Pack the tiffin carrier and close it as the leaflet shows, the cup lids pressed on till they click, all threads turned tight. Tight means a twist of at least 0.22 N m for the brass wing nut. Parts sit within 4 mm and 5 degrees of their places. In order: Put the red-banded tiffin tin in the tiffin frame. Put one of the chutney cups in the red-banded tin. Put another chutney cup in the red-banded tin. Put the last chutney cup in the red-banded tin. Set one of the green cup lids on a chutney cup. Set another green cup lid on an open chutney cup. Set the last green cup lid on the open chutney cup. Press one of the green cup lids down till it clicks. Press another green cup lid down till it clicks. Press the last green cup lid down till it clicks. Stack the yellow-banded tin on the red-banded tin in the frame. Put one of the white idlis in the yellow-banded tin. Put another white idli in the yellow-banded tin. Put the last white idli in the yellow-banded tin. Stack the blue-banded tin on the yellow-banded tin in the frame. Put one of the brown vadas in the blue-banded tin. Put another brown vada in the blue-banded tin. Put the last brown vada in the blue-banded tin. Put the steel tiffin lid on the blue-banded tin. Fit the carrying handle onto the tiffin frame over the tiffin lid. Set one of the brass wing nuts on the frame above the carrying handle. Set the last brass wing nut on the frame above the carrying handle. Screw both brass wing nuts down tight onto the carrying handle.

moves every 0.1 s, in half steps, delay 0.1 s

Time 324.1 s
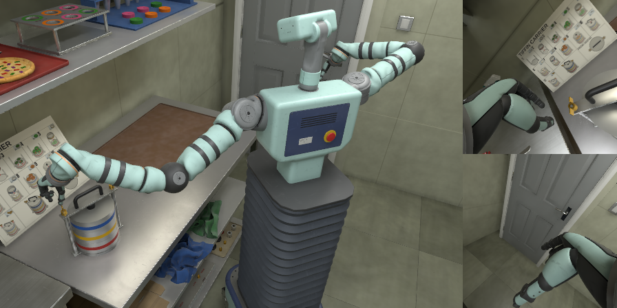C535 R612679680467594509530501596061t513489603i513589604m505537563e678622607 L379688450499600500596501471011t513477605i513444605m505464562e462674465

B464539546
B460543551
B458545553
B458545553
B459543551
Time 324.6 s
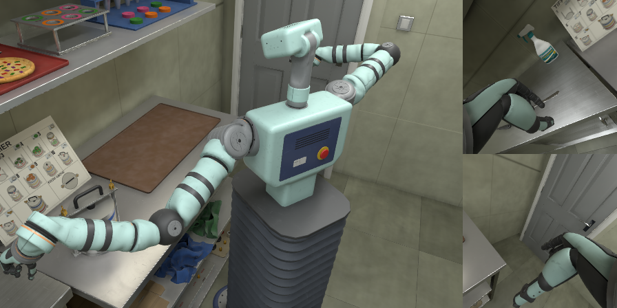C535 R571678655466594504511500599061t513489603i513589604m505537563e652622598 L385690385500600501599500489011t513477605i513444605m505464562e465674420

B463539547
B469534540
B476527532
B483519522
B492509511
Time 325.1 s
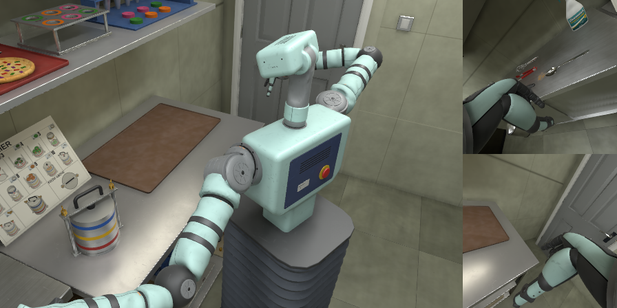C535 R543677629466594499495499600061t513489603i513589604m505537563e630622586 L401690334499600501600501505011t513477605i513444605m505464562e475674379

B499506505
B502512509
B503523519
B504535528
B505545535
